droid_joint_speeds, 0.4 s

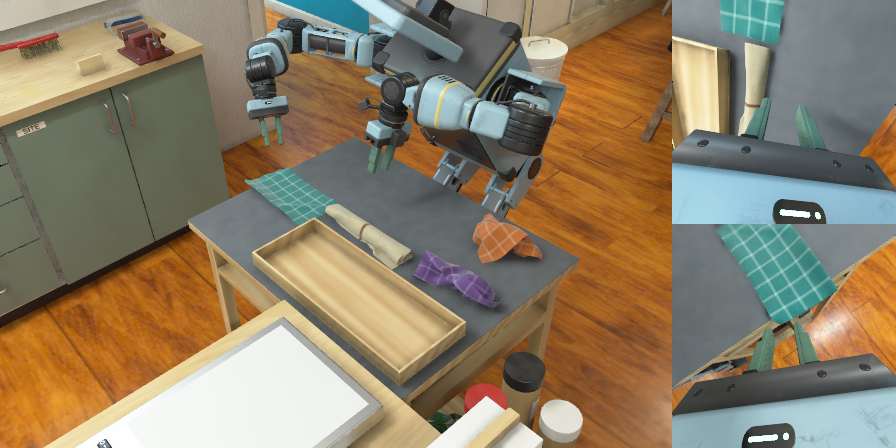R joints 133 70 -93 111 110 -60 -30, 526 -264 924, 28 54 -80, 92 -40 5, 28. L joints 149 37 -93 118 -81 84 -10, 467 110 982, 26 -9 -96, -96 1 -26, 36. Torso joints 308. Base. Camera 1408 1125 1890, -48 -62 -62, -76 65 -6

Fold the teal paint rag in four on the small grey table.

[-0.16, 0.11, 0.01, -0.25, 0.67, 0.20, -0.29, 0.72, 0.04, 0.30, 0.10, 0.04, 0.26, 0.12, -0.24, 0.64, 0.002, 0.000, 0.000, 0.000]
